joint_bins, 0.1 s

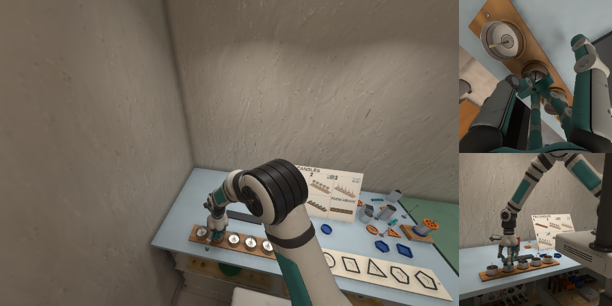R joints -43 35 112 5 34 129, 407 340 910, -5 2 -100, -1 -100 -2, 12, tips 0 -14 147, 90 -29 145, 8 11 146, -8 11 146, -90 -29 145. Torso joints 748. Base. Camera 28 206 1709, 79 15 -59, 19 -98 0

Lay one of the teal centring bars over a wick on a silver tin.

128 129 128 128 128 128 0 128 128 128 128 128 128 128 128 128 128 128 128 128 128 128 128 128 128 128
